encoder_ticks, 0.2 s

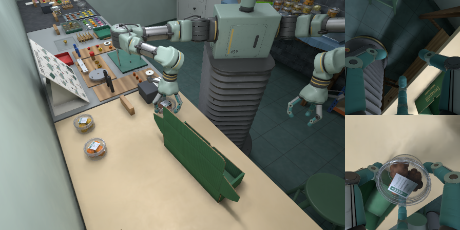R joints 109 78 -109 137 -133 111 75, 342 -385 144, 10 -15 -98, -60 78 -18, 83, tips 0 -49 147, 43 25 146, -43 25 147. L joints 118 43 -121 125 -112 77 64, 447 193 164, 19 -4 -98, 97 13 19, 70, tips 0 43 145, 37 -21 145, -37 -21 145. Torso joints 324. Base. Camera 1039 -350 805, -70 0 -72, 1 100 -2
3291,2936,803,3603,531,3306,2901,83,0,-49,147,43,25,146,-43,25,147,3390,2542,672,3471,773,2919,2781,70,0,43,145,37,-21,145,-37,-21,145,324,0,0,2048

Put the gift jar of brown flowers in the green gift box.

3245,2807,828,3529,552,3265,2978,68,0,-35,145,24,10,142,-31,17,145,3388,2543,671,3473,770,2917,2784,70,0,43,145,37,-21,145,-38,-21,145,325,0,0,2048
